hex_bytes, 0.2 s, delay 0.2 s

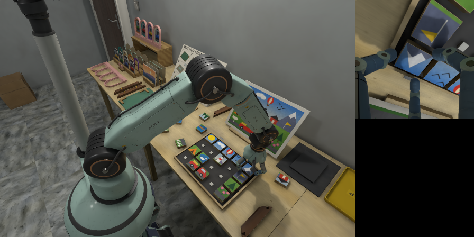R 305 764 469, 1 100 0, -62 0 78, 62, tips 0 -39 146, 34 19 146, -33 19 146. Base. Camera 805, -2 69 73, 100 4 0

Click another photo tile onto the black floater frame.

7FF8007C9800800800898800800800800800800800800800800800800
